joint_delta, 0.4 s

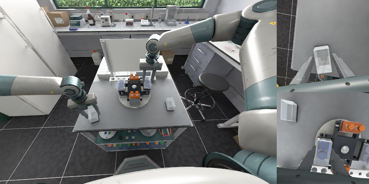R joints 113 30 -119 103 -75 66 71, 609 -141 159, 4 5 -100, 10 99 5, 45. L joints 99 50 -117 129 -98 71 -87, 463 244 54, 0 0 -100, 24 -97 0, 64. Torso joints 728. Base. Camera 134 -10 601, 66 -9 -75, -14 -99 0

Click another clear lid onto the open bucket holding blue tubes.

R498503497507494496505490 L500501500500499499500500 B500500500
